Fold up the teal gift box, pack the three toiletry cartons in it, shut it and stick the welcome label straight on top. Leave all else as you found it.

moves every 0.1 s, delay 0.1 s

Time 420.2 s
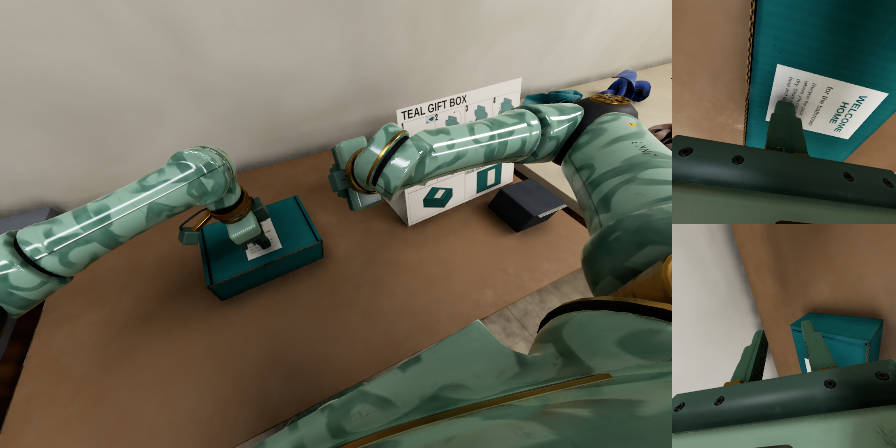C553 R502586348470571564530570436040e590547330 L463612327516598507457500590000e404561270 E475552

L493456493
L479464486
L466475480
L458482476
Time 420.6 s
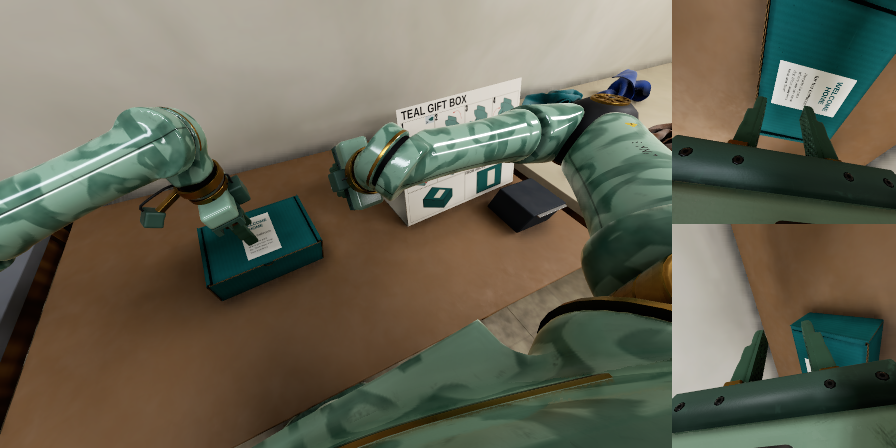C552 R502586349470571564530570436040e590547330 L457597323516598508457500590040e398551269 E475552

L457485475
L457486476
L457485476
L457485475
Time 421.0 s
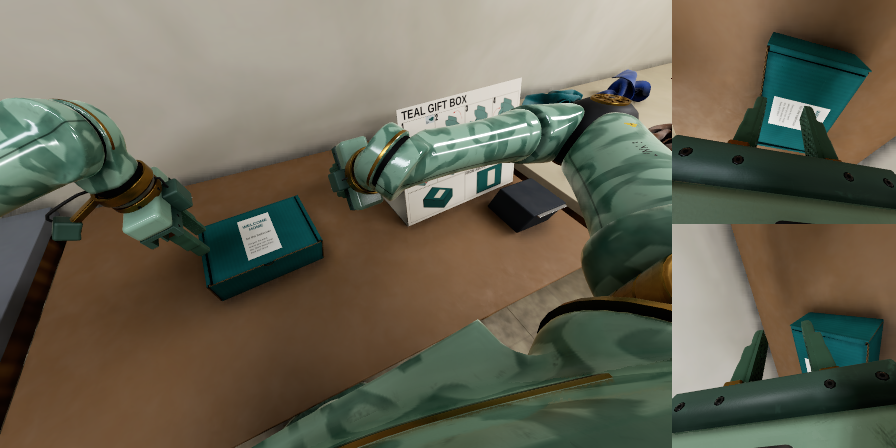C552 R502586349470571564530570436040e590547330 L439590313517598508457500590040e385547256 E475552

L459486476
L474491485
hold
hold
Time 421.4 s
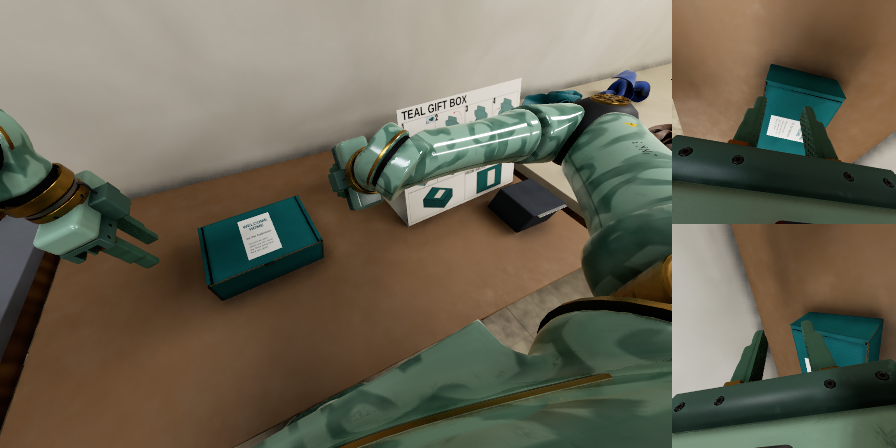C552 R502586349470571564530570436040e590547330 L426586306517598508457500590040e377544243 E475552

R501500500 L500500500
hold
hold
hold
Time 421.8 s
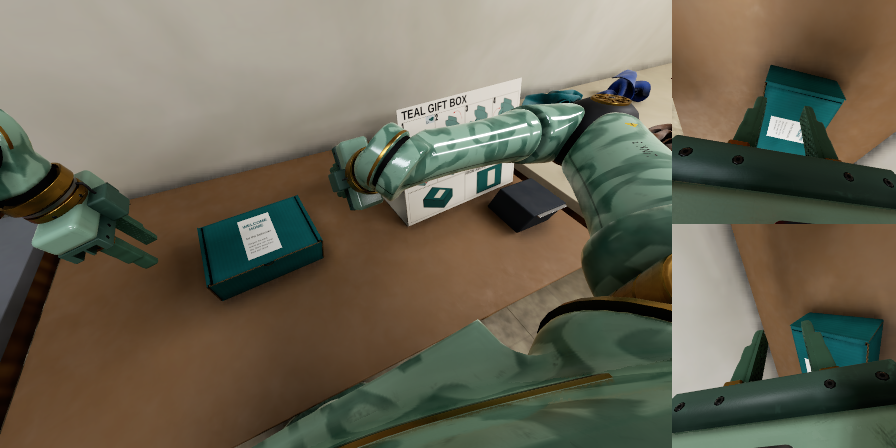C552 R503586349470571564530570436040e590547330 L426586306516598507457501590040e376544243 E475552

L500500499
hold
hold
hold
